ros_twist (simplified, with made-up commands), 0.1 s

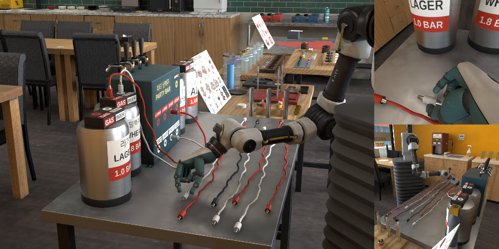R 502 -328 27, 43 43 -80, 70 -71 0, 11, tips 15 28 125, 16 66 125, 6 43 74, -10 40 66, -21 39 59. Base. Camera 1082 824 630, -43 -85 -30, -89 45 0

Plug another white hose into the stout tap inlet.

twist: {linear: {x: 0.008, y: 0.004, z: -0.038}, angular: {x: 0.00, y: 0.00, z: 0.00}}
gripper: {position: 0.011}
thumb: {thumb_x: 0.000, thumb_y: 0.000, thumb_z: 0.000}
index: {index_x: 0.000, index_y: 0.000, index_z: 0.000}
middle: {middle_x: 0.000, middle_y: 0.000, middle_z: 0.000}
ring: {ring_x: 0.000, ring_y: 0.000, ring_z: 0.000}
little: {little_x: 0.000, little_y: 0.000, little_z: 0.000}
cmd_vel: {linear: {x: 0.000, y: 0.000}, angular: {z: 0.00}}
